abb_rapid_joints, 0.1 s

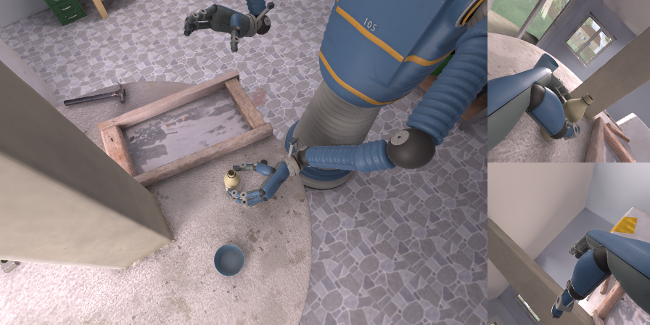R joints 91 62 36 126 -63 94 32, 619 -321 439, 76 63 17, 55 -76 34, 154, tips 26 -17 196, 37 167 199, 7 168 200, -22 168 194. L joints 75 20 41 84 -24 73 46, 809 111 120, 71 -67 -21, -68 -73 0, 78, tips 27 -22 198, 37 -126 200, 7 -126 200, -22 -126 194. Torso joints 401. Camera 975 443 1100, -22 -35 -91, -83 55 -1
T_ROB_R: MoveAbsJ [90.7,62.2,35.5,126.3,-63.0,93.5,32.0], vmax, fine, tool0;
T_ROB_R: g_MoveTo 153.6;
T_ROB_R: Set_thumb [26.4,-17.3,196.4];
T_ROB_R: Set_index [37.1,167.0,198.5];
T_ROB_R: Set_middle [7.0,167.8,199.6];
T_ROB_R: Set_ring [-22.0,168.4,193.7];
T_ROB_L: MoveAbsJ [74.6,20.4,41.2,84.2,-24.4,72.7,46.0], vmax, fine, tool0;
T_ROB_L: g_MoveTo 78.0;
T_ROB_L: Set_thumb [26.7,-22.1,198.2];
T_ROB_L: Set_index [36.8,-126.4,199.9];
T_ROB_L: Set_middle [7.0,-125.7,199.6];
T_ROB_L: Set_ring [-21.7,-126.1,193.6];
Set_torso [401.5];

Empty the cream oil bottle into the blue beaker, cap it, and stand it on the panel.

T_ROB_R: MoveAbsJ [90.7,62.2,35.5,126.3,-63.1,93.6,32.1], vmax, fine, tool0;
T_ROB_R: Set_thumb [26.3,-17.3,196.4];
T_ROB_L: MoveAbsJ [74.7,19.8,41.5,83.6,-23.3,72.2,45.3], vmax, fine, tool0;
T_ROB_L: g_MoveTo 70.3;
T_ROB_L: Set_thumb [26.7,-26.1,198.2];
T_ROB_L: Set_index [36.8,-121.4,199.9];
T_ROB_L: Set_middle [7.0,-120.8,199.6];
T_ROB_L: Set_ring [-21.7,-121.2,193.7];
